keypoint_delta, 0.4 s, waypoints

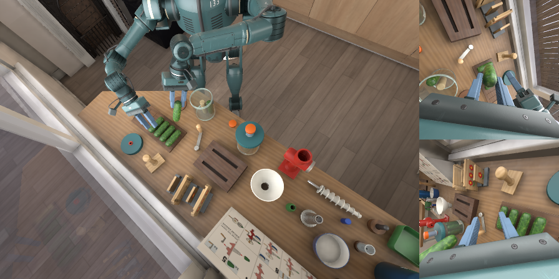R -350 700 336, 37 77 -53, -86 50 13, 44. L -208 611 378, -30 87 -39, -88 -41 -25, 29. Base. Camera 885, -13 93 34, 99 14 0

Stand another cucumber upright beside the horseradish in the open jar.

R487529541487513503473477463 L512505516511525552511506519 B500500500
